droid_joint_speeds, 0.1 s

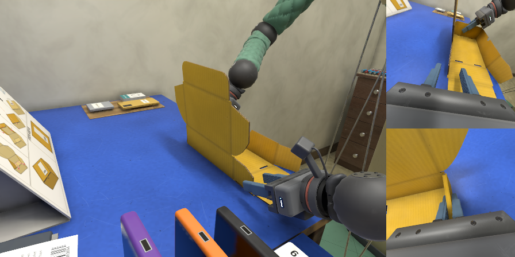R joints 21 38 -57 103 5 -54 54, 707 -147 838, 65 13 -74, 20 -98 0, 9. L joints 13 32 -33 85 102 -53 95, 697 140 840, 18 -90 -40, -98 -20 0, 46. Torso joints 945. Base. Camera 980 497 1145, -32 -86 -40, -94 34 3

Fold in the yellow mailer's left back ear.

[0.00, 0.00, 0.00, -0.01, 0.01, 0.00, 0.00, 1.00, 0.21, -0.11, 0.01, -0.32, 0.05, -0.15, -0.10, 0.59, 0.000, 0.000, 0.000, 0.00]
